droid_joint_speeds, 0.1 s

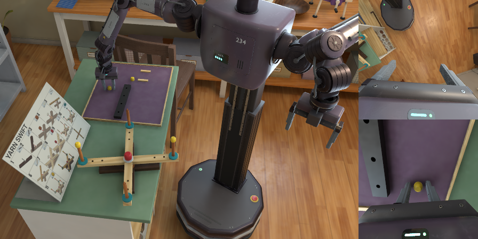R joints 64 93 -140 71 -14 20 -134, 119 -670 844, 0 0 -100, 60 -80 0, 37. L joints 15 139 3 124 -74 51 126, 331 359 1329, 0 0 -100, 0 100 0, 110. Torso joints 891. Base. Camera 1098 418 2084, -58 -38 -72, -56 83 1

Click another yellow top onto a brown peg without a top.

[0.00, -0.02, 0.00, -0.01, -0.02, 0.01, 0.00, 1.00, -0.01, 0.00, 0.01, 0.00, 0.00, 0.00, 0.00, 0.00, 0.000, 0.000, 0.000, 0.00]
